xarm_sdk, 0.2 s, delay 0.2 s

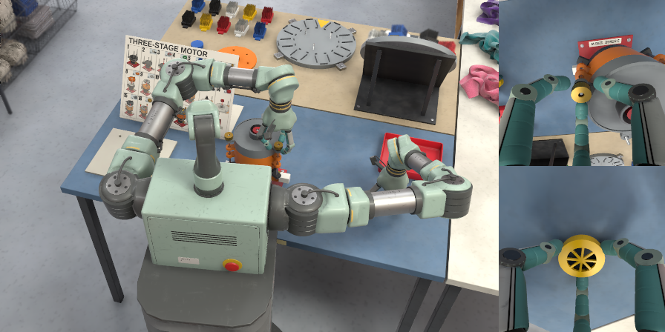R 382 -495 815, 0 0 -100, 18 -98 0, 52, tips 0 -35 145, 29 18 145, -29 17 145. L 376 -141 1041, 0 0 -100, -23 97 0, 35, tips 0 26 147, 22 -13 146, -22 -13 147. Base. Camera -789 -188 2211, 67 8 -74, 11 -99 0
right.set_servo_cartesian([382.4, -495.2, 814.6, -179.9, -0.2, 10.3])
right.set_gripper_position(313)
right.move_thumb(0.0, -34.6, 145.3)
right.move_index(28.7, 17.9, 145.3)
right.move_middle(-29.3, 17.4, 145.3)
left.set_servo_cartesian([375.7, -141.5, 1041.1, 179.9, 0.0, -166.9])
left.set_gripper_position(212)
left.move_thumb(0.0, 25.7, 146.6)
left.move_index(22.2, -12.6, 146.2)
left.move_middle(-22.2, -13.1, 146.7)
base.move(0.0, 0.0, 0.0)

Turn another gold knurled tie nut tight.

right.set_servo_cartesian([382.3, -495.3, 814.6, -179.9, -0.2, 10.3])
right.set_gripper_position(226)
right.move_thumb(1.0, -17.1, 139.8)
right.move_index(1.1, 3.5, 132.3)
right.move_middle(-5.1, 5.6, 135.3)
left.set_servo_cartesian([375.6, -141.6, 1041.5, 179.7, 0.1, -166.5])
left.set_gripper_position(133)
left.move_thumb(0.0, 19.7, 146.1)
left.move_index(17.7, -10.1, 145.7)
left.move_middle(-17.2, -10.1, 146.2)
base.move(0.0, -0.1, 0.0)
